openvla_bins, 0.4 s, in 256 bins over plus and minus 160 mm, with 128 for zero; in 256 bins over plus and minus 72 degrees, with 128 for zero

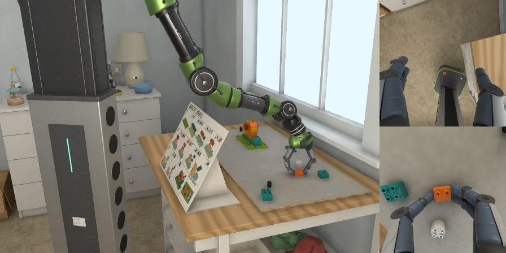R 421 167 1423, -3 99 15, -99 -5 10, 33, tips 0 -25 145, 12 24 146, -12 26 147. L -435 -182 1793, -1 87 49, 100 4 -5, 126, tips 0 75 145, 12 -74 147, -12 -74 147. Base. Camera 634, -4 -95 -30

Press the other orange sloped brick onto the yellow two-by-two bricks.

128 128 128 128 128 128 26 128 137 124 128 121 126 128 120 126 128 128 128 128 128 128 255 128 128 128 128 128 128 128 128 128 128 128 128
